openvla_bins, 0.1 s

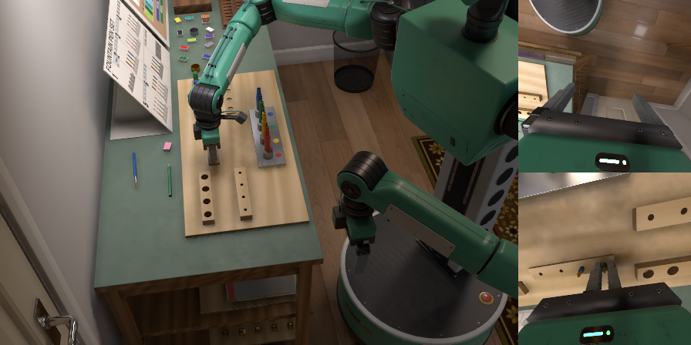R -133 -53 1678, 3 68 74, 13 73 -67, 11. L 193 148 1196, 4 68 73, 13 73 -68, 110. Base. Camera 1230, -4 -68 -73

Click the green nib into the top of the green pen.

128 128 128 128 128 128 0 128 128 128 128 128 128 255 128 128 128
